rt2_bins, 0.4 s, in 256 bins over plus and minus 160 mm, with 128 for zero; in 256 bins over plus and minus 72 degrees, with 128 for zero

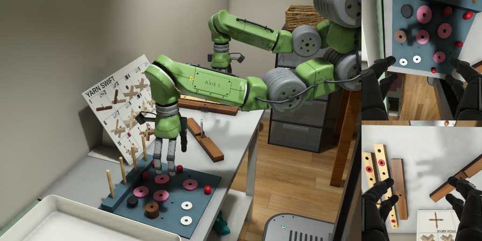R 456 -120 166, -1 0 -100, 1 100 0, 98, tips 18 -58 147, 18 56 147, -18 56 147, -18 -56 147. L 460 384 163, -1 -1 -100, 10 -100 1, 97, tips 18 58 147, 18 -56 147, -18 -56 147, -18 56 147. Base. Camera 143 1050 703, 34 -80 -49, -93 -36 -5

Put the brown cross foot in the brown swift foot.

0 184 90 95 128 128 126 110 128 135 128 128 118 128 128 118 128 128 138 128 155 169 78 128 128 137 111 128 121 128 128 138 128 128 138 128 128 118 128 128 128 128
